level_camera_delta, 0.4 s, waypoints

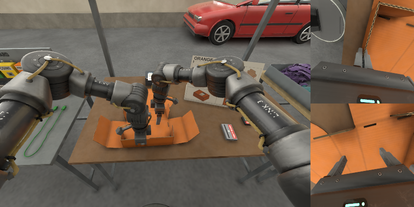R 11 570 480, -9 100 -1, 9 -1 -100, 98. L -63 565 310, 0 100 1, -8 -1 100, 3. Base. Camera 618, 0 70 71, 100 0 0

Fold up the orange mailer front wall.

R555499542501500490500 L500504500499499500498
